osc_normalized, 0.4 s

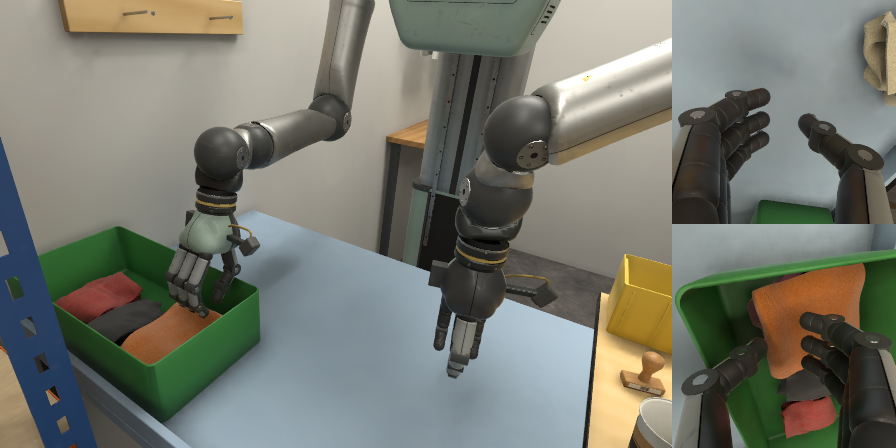R 576 -182 100, 24 1 -97, 97 -1 24, 30, tips 0 -24 145, 23 23 147, 0 23 146, -23 23 147. L 467 192 109, 4 0 -100, 96 26 4, 26, tips 0 23 145, 23 -21 147, 0 -21 147, -23 -21 147. Base. Camera 922 271 506, -76 -47 -44, -55 83 5

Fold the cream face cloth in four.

[-0.003, 0.033, 0.177, -0.008, -0.163, 0.001, 0.51, 0.000, 0.000, 0.000, 0.000, 0.000, 0.000, 0.000, 0.000, 0.000, 0.000, 0.000, 0.000, 0.000, 0.000, 0.000, 0.000, 0.000, 0.000, 0.58, 0.000, 0.000, 0.000, 0.000, 0.000, 0.000, 0.000, 0.000, 0.000, 0.000, 0.000, 0.000, 0.000, 0.000, 0.000]
